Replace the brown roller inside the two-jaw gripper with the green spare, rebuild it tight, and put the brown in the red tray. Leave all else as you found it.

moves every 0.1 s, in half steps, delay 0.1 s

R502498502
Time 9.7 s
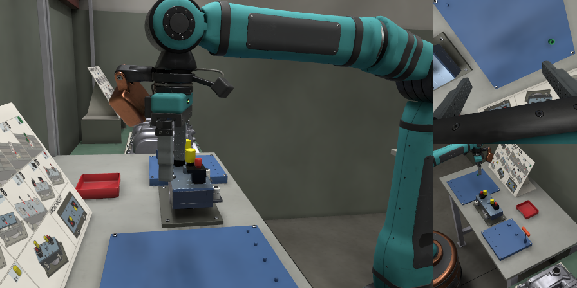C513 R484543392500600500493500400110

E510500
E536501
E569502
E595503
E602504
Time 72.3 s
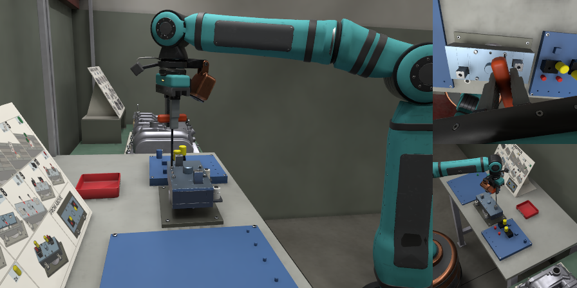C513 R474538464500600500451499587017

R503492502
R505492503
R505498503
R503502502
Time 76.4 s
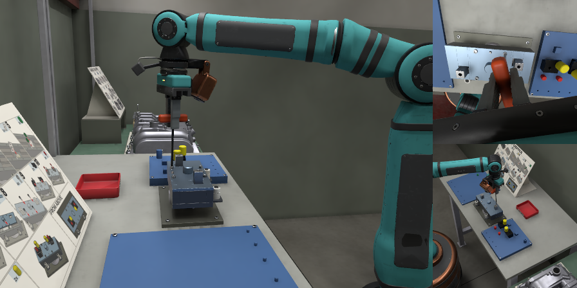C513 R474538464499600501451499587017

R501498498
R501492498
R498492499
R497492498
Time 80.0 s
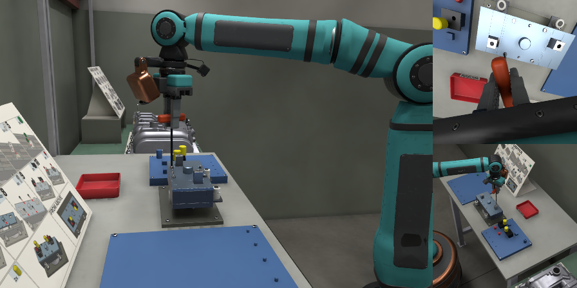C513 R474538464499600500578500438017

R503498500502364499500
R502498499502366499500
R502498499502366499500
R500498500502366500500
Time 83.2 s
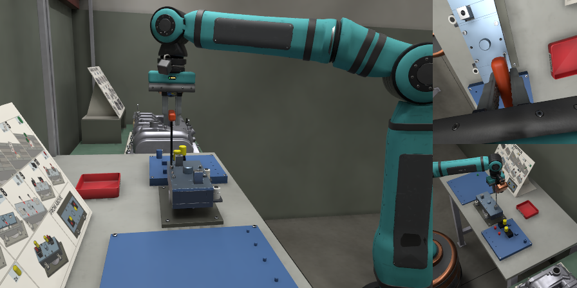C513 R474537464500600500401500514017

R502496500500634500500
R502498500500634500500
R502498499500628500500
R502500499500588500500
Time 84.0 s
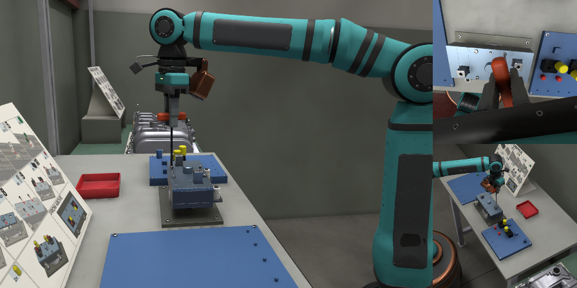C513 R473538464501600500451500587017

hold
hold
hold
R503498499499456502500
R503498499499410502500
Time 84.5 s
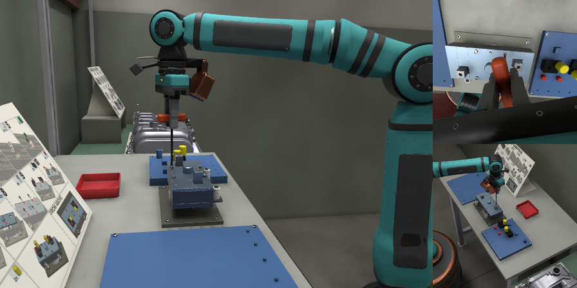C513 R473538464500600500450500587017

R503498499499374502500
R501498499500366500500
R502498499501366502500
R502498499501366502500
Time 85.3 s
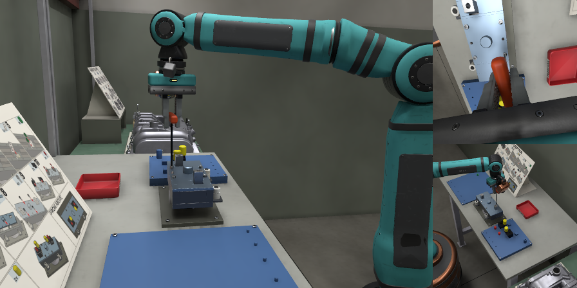C513 R473538464500600500413501451017

R503498500499366502500
R503498500499366501500
R503498501500366500500
R502498499500366500500
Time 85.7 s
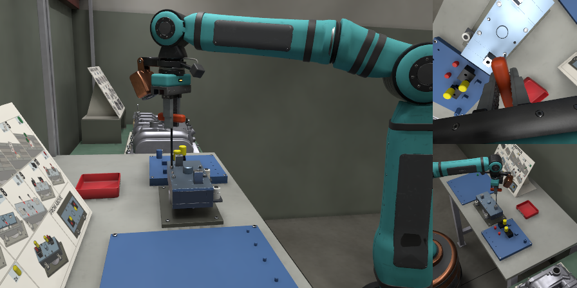C513 R474538464500600500487500401017

R502498500500366500500
R502498500500366500500
R502498501500366500500
R502498501500366500500
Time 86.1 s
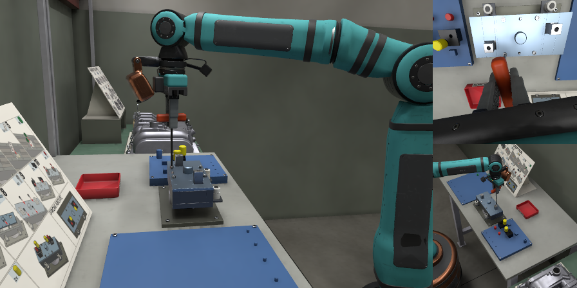C513 R474538464500600500556500417017

R502498501501366498500
R502498499502366499500
R502498499502364499500
R502498499502364499500
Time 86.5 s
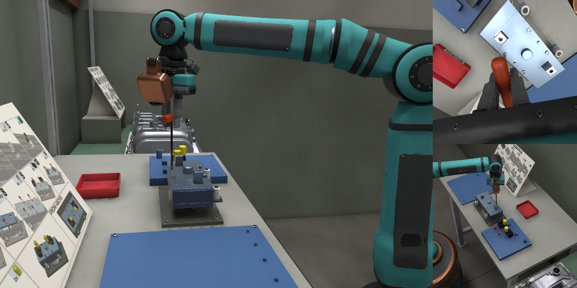C513 R474538464500600500599500485017

R502498500500366500500
R502498500500366500500
R502498501500366500500
R500498500502372501500
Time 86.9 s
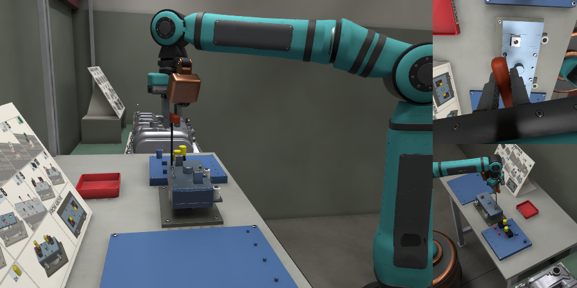C513 R474538464500600499571501570017

R501498499503412500500
R502498499503456501500
hold
hold
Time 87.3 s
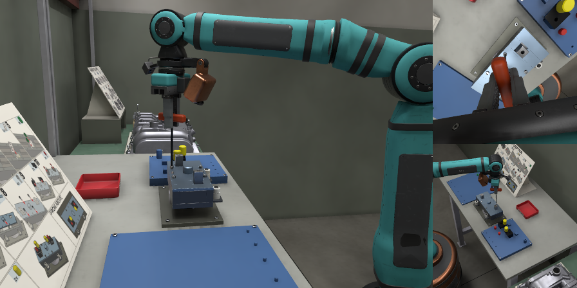C513 R474538464500600500539500592017

hold
R502484499500508500500
R504472498500520500500
R509466496501550502500
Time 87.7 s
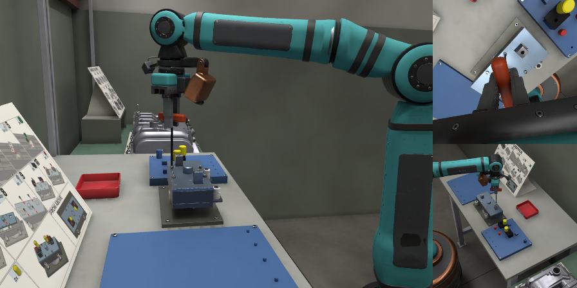C513 R474535464500600500545500589017

R516472492501582502500
R521482488500610500500
R520490487500624500500
R521494486500632500500
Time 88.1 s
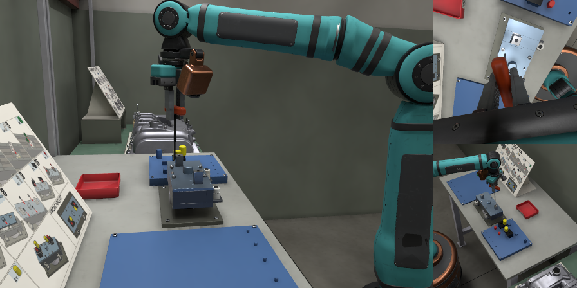C513 R476533462500600500586500551017

R522496487499634502500
R524494487499634502500
R524494487500634502500
R521494486500632500500
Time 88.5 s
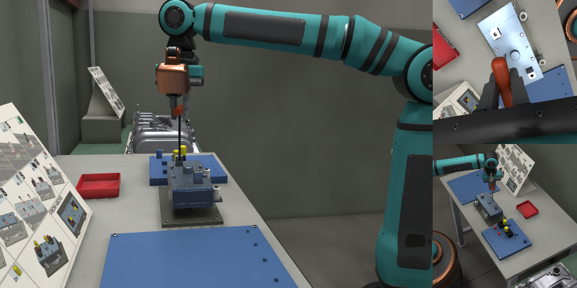C513 R480532460500600500596500472017

R521496488498630501500
R520496487498628501500
R523496487500628500500
R521494487500628500500
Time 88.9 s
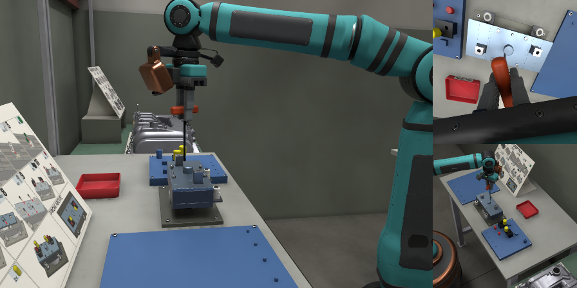C513 R483532458500600500547500412017

R521494486500628500500
R521496487500628500500
R521496488502628500500
R521496488502628500500
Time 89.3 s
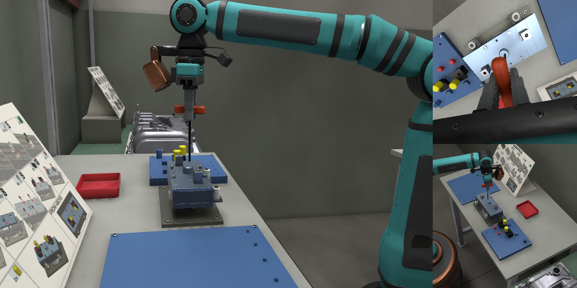C513 R487532456500600500471500404017

R521494487500628500500
R523494488500628500500
R521496488500628500500
R521496486500628500500
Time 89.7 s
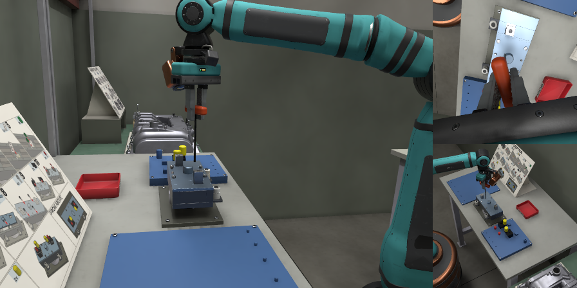C513 R490531453500600500407500462017

R521496486500628500500
R522494488500630500500
R521494488500630500500
R521496488500624500500
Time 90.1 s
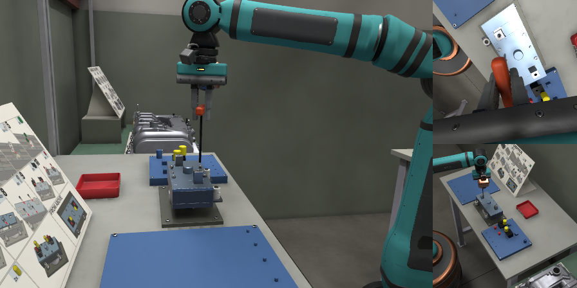C513 R494531451500600500408499540017

R518496490500602500500
R514496492500574500500
R508496497499540498500
hold
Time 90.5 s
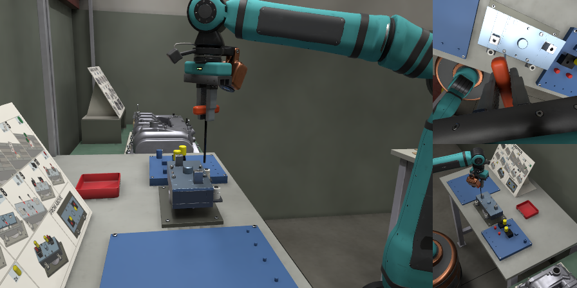C513 R496530450500600500432500573017

hold
hold
hold
R503512500
R503526500
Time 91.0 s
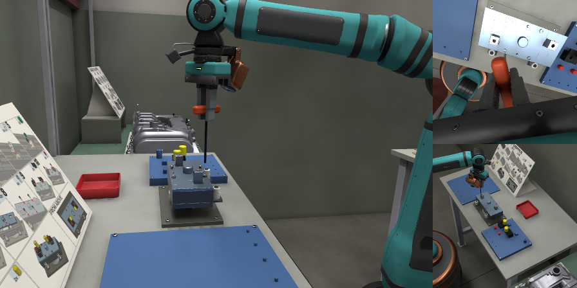C513 R496531450500600500433500574017

R503536500
R503534500
R503528500501498501500
R503520500
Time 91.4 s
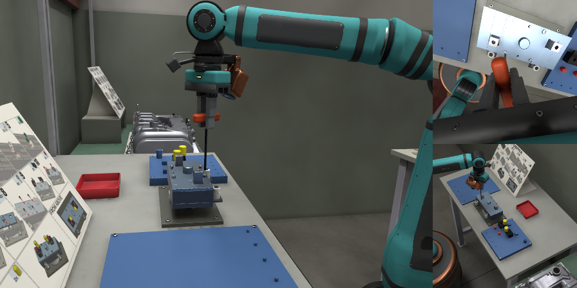C513 R496537450500600500433500574017

R503510500
hold
hold
hold
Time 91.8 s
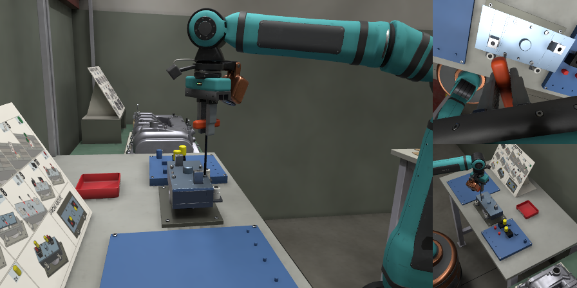C513 R496539450500600500432500574017

R503498500500454500500
R503498500500408500500
R503498500500374500500
R502498499500368500500
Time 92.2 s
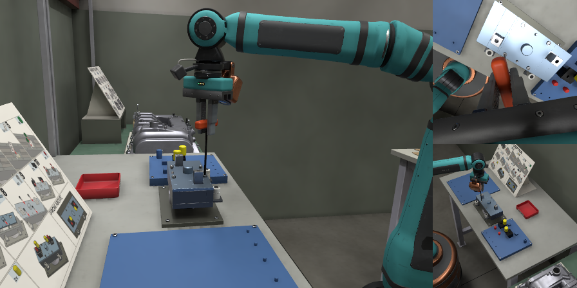C513 R496539450500600500404500529017

R502498499500366500500
R502498500500366500500
R502498500500364500500
R502498500500366500500
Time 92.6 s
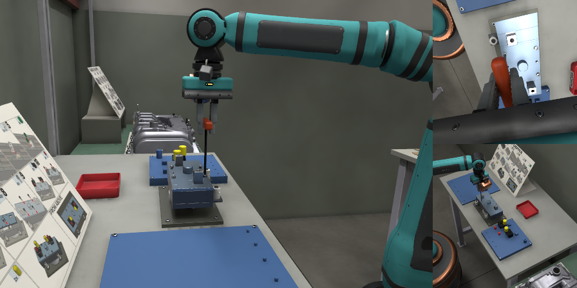C513 R496539450500600500409500458017

R503498499500366500500
R503498500500366500500
R503498500500364500500
R503498501500364500500
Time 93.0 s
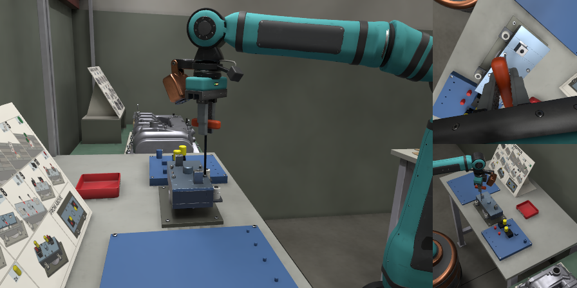C513 R496539450500600500480500402017

R503498501500366500500
R502498500500366500500
R502498500500366500500
R502498501501366498500
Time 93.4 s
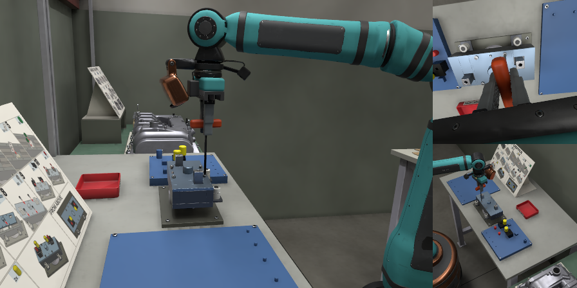C513 R496539450500600500558500419017

R502498501500366500500
R503498500500366500500
R503498500500366500500
R502498499502366499500
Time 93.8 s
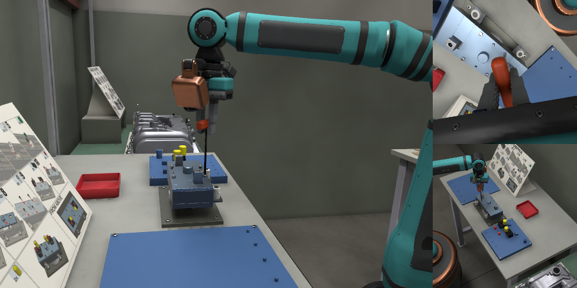C513 R496539450499600500597501477017

R502498500501364498500
R502498500502364498500
R502498500500366500500
R502498501500366500500
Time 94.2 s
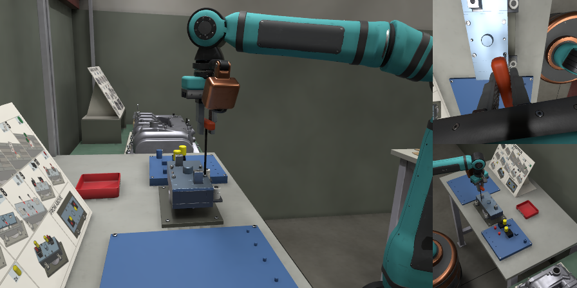C513 R496539450500600500576500565017

R503498499500368500500
R501494499501402499500
R502488499
R502486499500522500500
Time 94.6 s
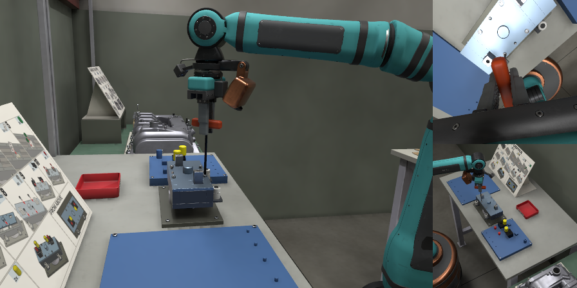C513 R496538450500600500533500594017

R503488501501580502500
R503494501501618502500
R502498499500630500500
R502498499498634501500
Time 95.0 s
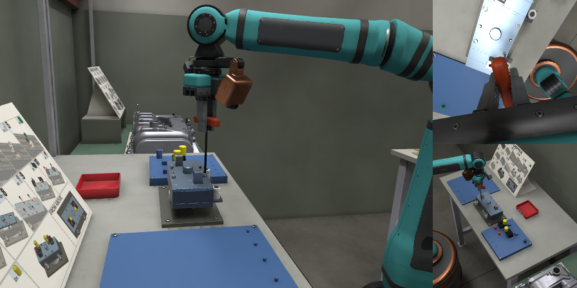C513 R496537450500600500580500560017

R501498498499634502500
R502498501499634502500
R502498500500634500500
R502498500500634500500
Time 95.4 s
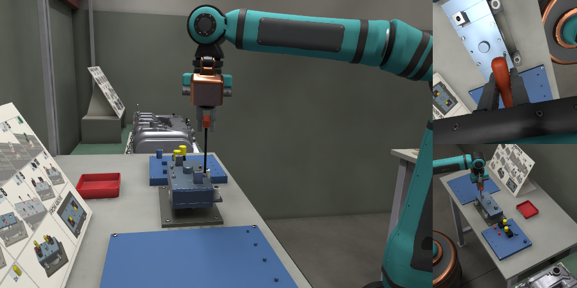C513 R496537450500600500596500472017

R502498500500634500500
R502496499501634502500
R503498501499634503500
R503498500499634501500
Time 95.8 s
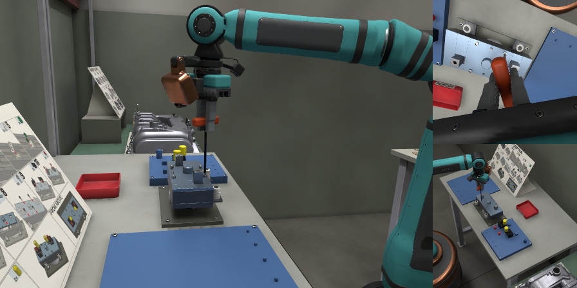C513 R496537450500600500545500411017

R504498500500634500500
R503498499500634500500
R502498500502634500500
R502498500500634500500
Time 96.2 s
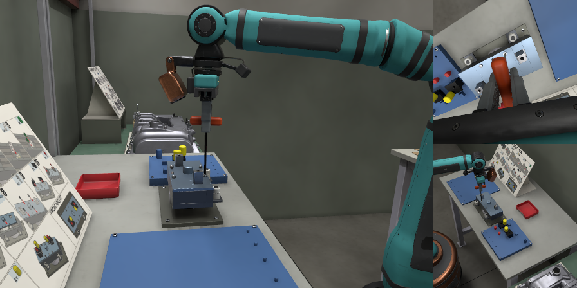C513 R496537450500600500475500403017

R502496499500634500500
R502498499500634500500
R502498499500634500500
R503498500500634500500
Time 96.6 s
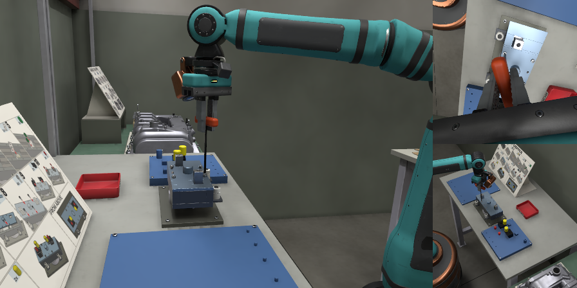C513 R496537450500600500412500453017

R503496499500636500500
R502496499500636500500
R502498498500634500500
R502498500500634500500
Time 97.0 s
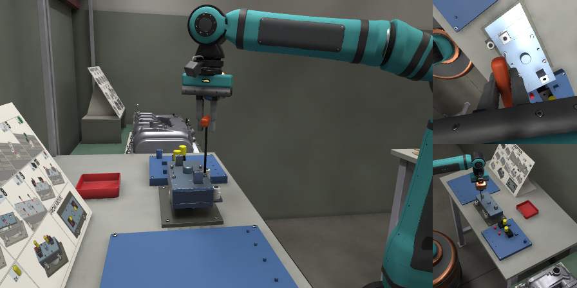C513 R496537450499600500406499534017

R502498499500630500500
R503500501500598500500
R503502500500552500500
R503506500498516499500
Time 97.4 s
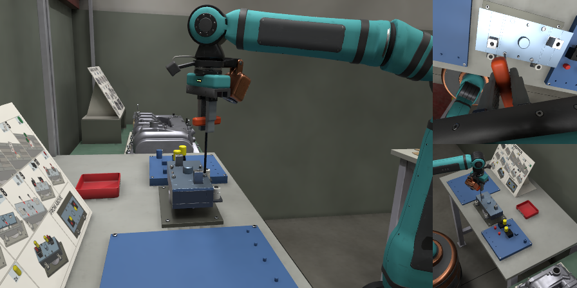C513 R496537450500600500444499583017

R503506499
hold
R503502499500502500500
hold
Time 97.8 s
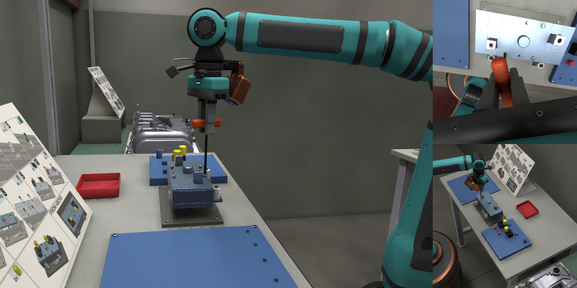C513 R496538450500600500445500583017

hold
hold
R502498501500454500500
R502498501500408500500
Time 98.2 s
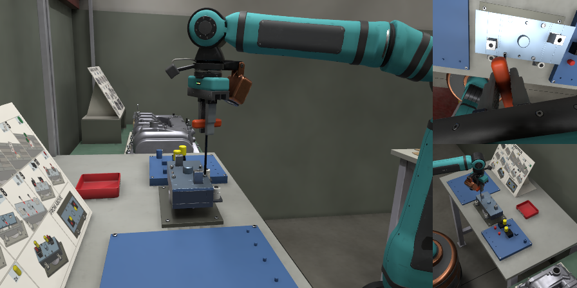C513 R496539450500600500434500576017

R502498501500372500500
R501498499500366500500
R502498499501366502500
R502498499501366502500
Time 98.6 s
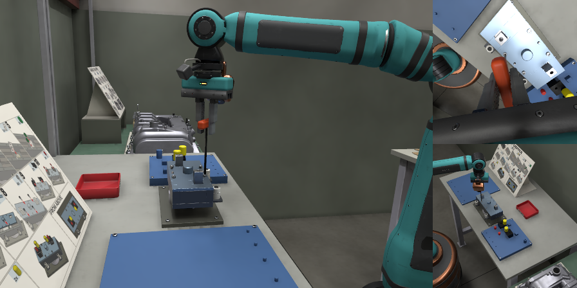C513 R496539450500600500401500514017

R502498500500366500500
R502498500500366500500
R502498501500366500500
R503498499499366502500
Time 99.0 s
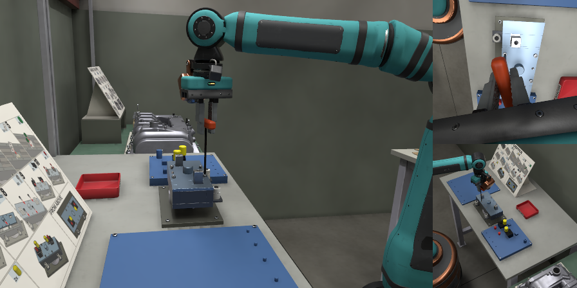C513 R496538450500600500422500437017

R503498500500366500500
R503498500500366500500
R502498499500366500500
R502498499500364500500
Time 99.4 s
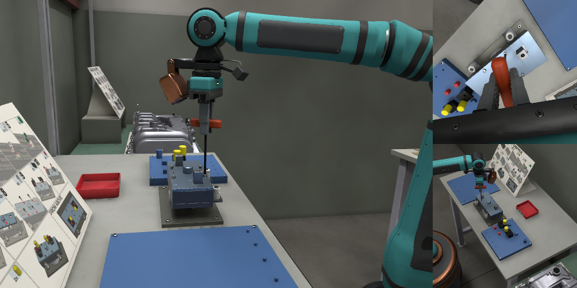C513 R496538450500600500494500400017

R502498500500364500500
R502498500498366500500
R502498501498366499500
R503498499500366500500
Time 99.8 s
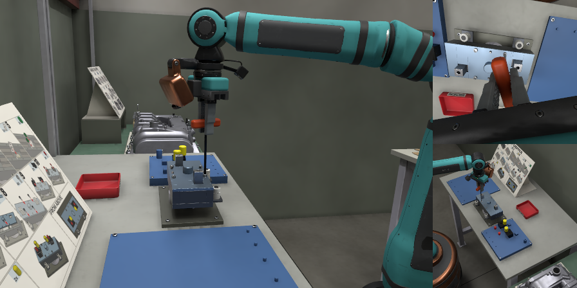C513 R496538450500600500569500428017

R503498500500366500500
R502498499500366500500
R502498499499366498500
R502498500502366500500
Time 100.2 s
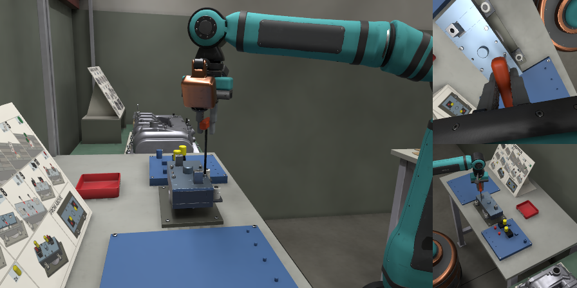C513 R496538450500600500600500502017

R502498500500366500500
R502498500500366500500
R502498501501364498500
R503498500503372500500
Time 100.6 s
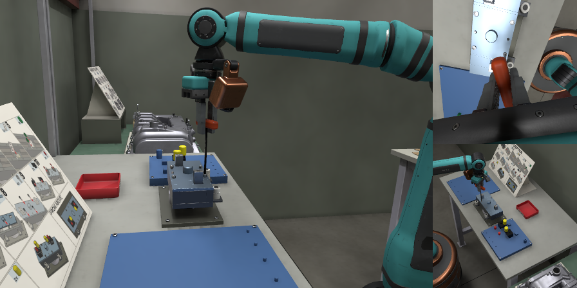C513 R496538450500600499558500582017

R503492500501410502500
R502488499500464500500
R502486499500534500500
R502490499502590499500
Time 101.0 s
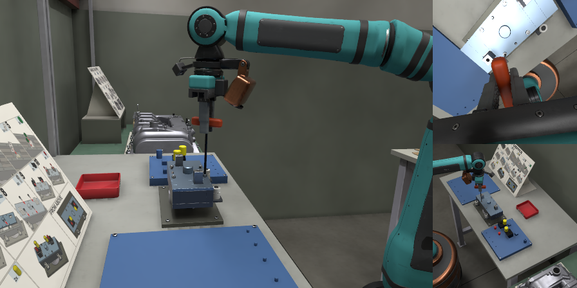C513 R496537450500600500539500592017

R502496499500622500500
R503498501500632500500
R501498501499634501500
R503498499500634500500
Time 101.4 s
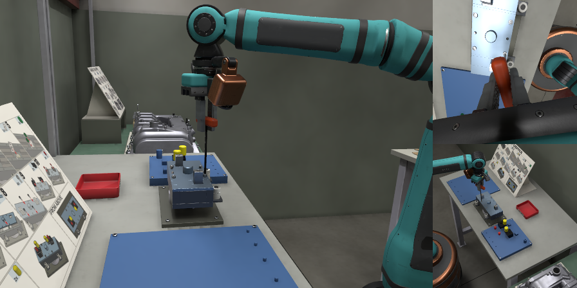C513 R496537450500600500592500539017

R503496499499634502500
R502498498500634500500
R502498500500634502500
R502498500500634500500
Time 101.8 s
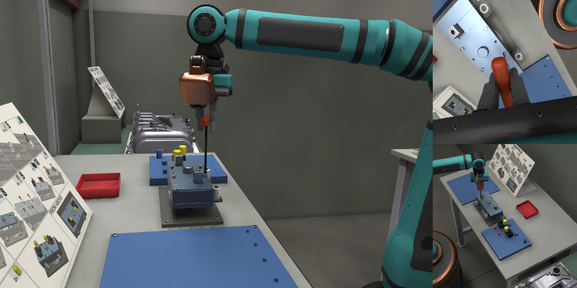C513 R496537450500600500591500459017

R503498501500634500500
R503496500500634500500
R501498501501634501500
R503498499502634501500
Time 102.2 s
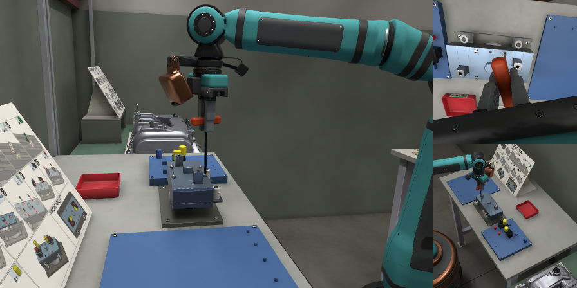C513 R496537450500600500521500402017

R503498499500634500500
R502498498500634500500
R502496500500634500500
R502498499500634500500
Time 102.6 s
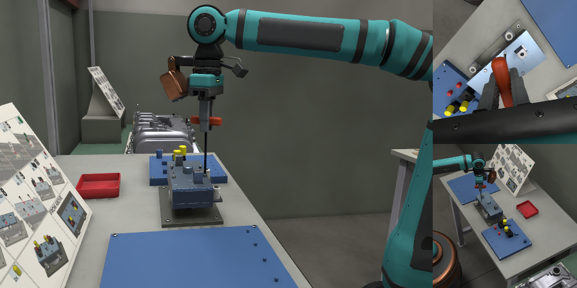C513 R496537450500600500443500418017

R503498501500634500500
R503498500500634500500
R503498500501634498500
R503496499502634501500
